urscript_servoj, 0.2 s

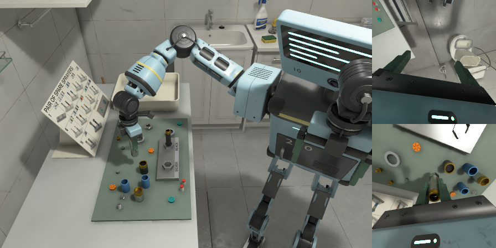R joints 28 119 -32 97 120 -60 16, 352 -623 128, -1 0 -100, 44 90 0, 22. L joints 150 10 -75 76 119 -115 76, 431 23 450, 0 0 -100, 0 100 0, 110. Torso joints 399. Base. Camera 931 -20 912, -65 -40 -64, -52 85 0
servoj([0.4860, 2.0777, -0.5508, 1.6888, 2.0906, -1.0491, 0.2849]) # right
rq_move(203) # right
servoj([2.6149, 0.1744, -1.3157, 1.3214, 2.0739, -2.0094, 1.3346]) # left
rq_move(0) # left
set_torso([0.399])
set_base([0.000, 0.000, 0.0000])

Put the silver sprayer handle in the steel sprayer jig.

servoj([0.5158, 2.1201, -0.5677, 1.7491, 2.1056, -1.0441, 0.3455]) # right
rq_move(229) # right
set_base([0.000, 0.000, -0.0001])
